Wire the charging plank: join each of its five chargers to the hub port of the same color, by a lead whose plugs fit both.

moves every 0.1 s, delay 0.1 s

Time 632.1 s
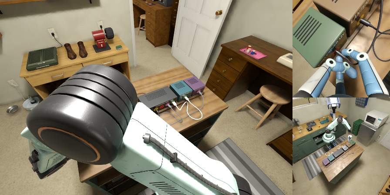C549 R431655314511578561556546431017t500529603i513503646m491499642e479540271

R497498503
hold
R499501503
R500502502
R500501501
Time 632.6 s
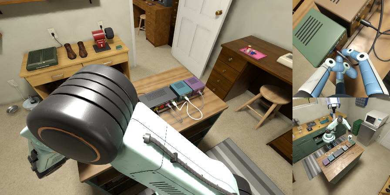C549 R431655314511578561556546431017t500529602i513503646m492499642e479540271

hold
hold
R499500501
R498499502
R498501504
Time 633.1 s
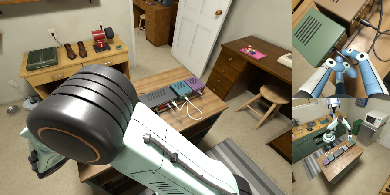C549 R431655314511578561556546431017t500529602i513502646m491499642e479540270

R498502505
R498502504
R499501504
R498500504
R498499504
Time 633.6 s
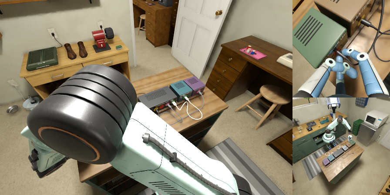C549 R431655314511578561556546431017t500529602i513503646m492500642e478540271

R498499504
hold
R498501504
R499501503
R500501501
R500501500
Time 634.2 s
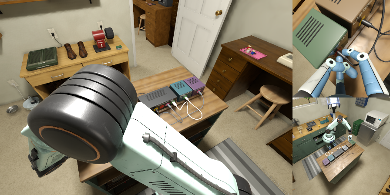C549 R430655315511578561556546431017t500529602i513503646m492499642e479540271

R500501500
hold
hold
R501501499
R501501497
R501500498
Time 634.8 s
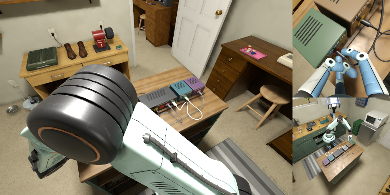C549 R431655314511578561556546431018t500529603i513500646m492497642e479540270

hold
hold
Rt500499499i509505499m490506501
Rm491505499
Ri509505499m492506499
Ri508506501m489508502
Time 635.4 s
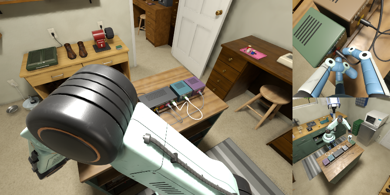C549 R431655313511578561556546431025t500528602i519503644m486500641e479540270

Rt500501501i501505502m494508505
Ri497504502m498507505
Ri496503502m502504504
Rm503502502
Ri498501500
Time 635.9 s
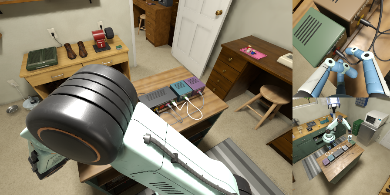C549 R431655313511578561556546431032t500529602i520510647m480509646e479540270

hold
hold
R498488490
R497475482
R498470482
R500468485
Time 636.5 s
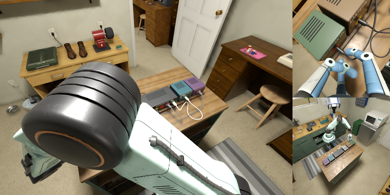C549 R430650309511578561556546431031t500529603i518510647m481510647e481537268

R501466489
R504466495500499501500
R510471515499496506500
R516476536498493510500
R519481546498491513500
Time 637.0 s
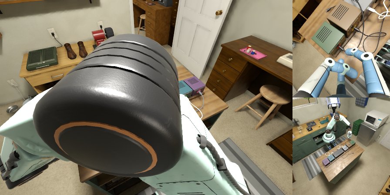C549 R433632307506579561556548432031t500529602i518510647m481510647e494527266

R519485546498489514500
R520490545498487513500
R521495545498486512500
R521499545497486511500
R521501545496486511500
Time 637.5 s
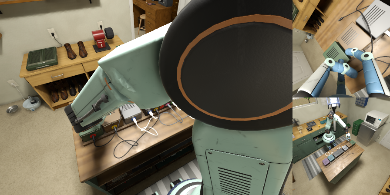C549 R442625333474579555557559443031t500529602i518510647m482510647e516517272

R519502543496485510500
R518502542496484509500
R518501542495484509500
R518501540495484508500
R517501538496483507500
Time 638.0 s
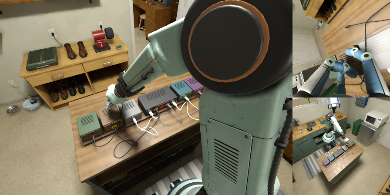C549 R452626356446576537561565455031t500529602i518510647m482510647e523519283

R515501535497483506500
R515501535497482505500
R514501534498482505500
R514502534498482504500
R514502534499482503500
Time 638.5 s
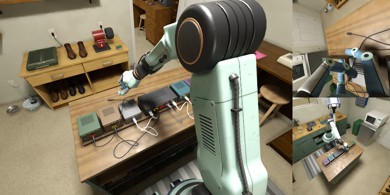C549 R460627375431571511567569472031t500529603i518510647m482510647e524530303

R514502534501482502500
R514502534502481501500
R514502536504482500500
R515502538505483499500
R517502541507485498500
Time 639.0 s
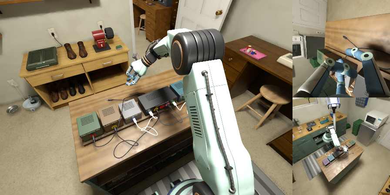C549 R468628393430571488571570498031t500529602i518510647m482510647e526549323

R517502540509487498500
R510500525507493499500
R502499508
R499498501
hold
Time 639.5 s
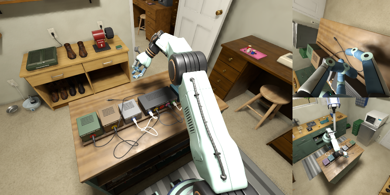C549 R475629408436574483572567518031t500529602i518510647m482510647e528568335

hold
hold
B500503500
B500509500
B500516500
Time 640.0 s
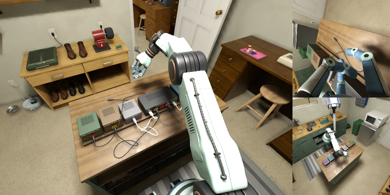C549 R475629408435574483572567518031t500529603i518510647m482510647e528568334

B500522500
B500526500
B500530501
B500532501
B500534500
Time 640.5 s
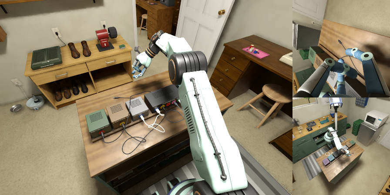C549 R475628408435574483572567518031t500529602i518510647m482510647e528568335

B499534500
B499533500
B500530500
B500526501
B500522501
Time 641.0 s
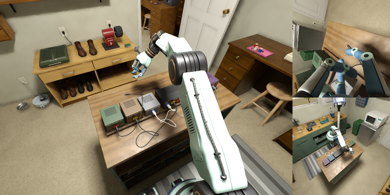C549 R475628409435574483572567518031t500529602i518510647m482510647e529568335

B500517500
B500511500
hold
hold
hold
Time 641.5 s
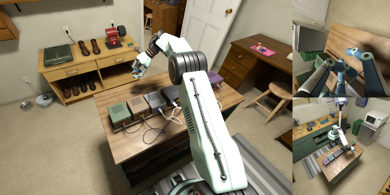C549 R475628409435574483572567518031t500529602i518510647m482510647e529568335

hold
hold
Rt500497509i498499500m502500500
Rt500484528
Rt500479531
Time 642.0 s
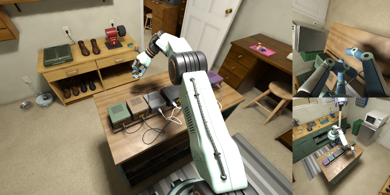C549 R475628408435574483572567518030t500528604i518510647m482510647e528568335

Rt500482519
Rt500481512
Rt500468518
Rt500467517
Rt500463513
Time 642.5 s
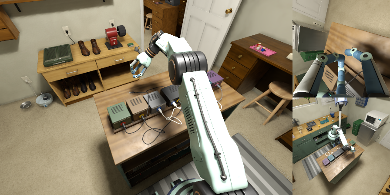C549 R475628408435574483572567518011t500497640i517509647m483510647e528568335

Rt500460506
Rt500462501
Rt500468496
Rt500468492
Rt500488496
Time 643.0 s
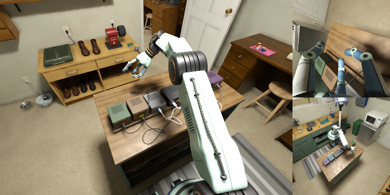C549 R475628408435574483572567518051t500438653i517509647m483510647e528568335

Rt500503496
Rt500493497
Rt500480492
Rt500482494
Rt500484492
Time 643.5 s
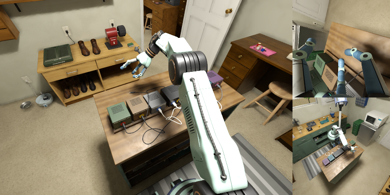C549 R475628408435574483572567518065t500417645i517509647m483510647e528568335

Rt500488493
hold
Rt500492496
Rt500494496
hold
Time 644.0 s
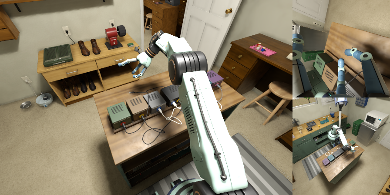C549 R475628408435574483572567518078t500398635i517509647m483510647e528568335

Rt500500499
Rt500499500
Rt500509507
Rt500499500
Rt500499499
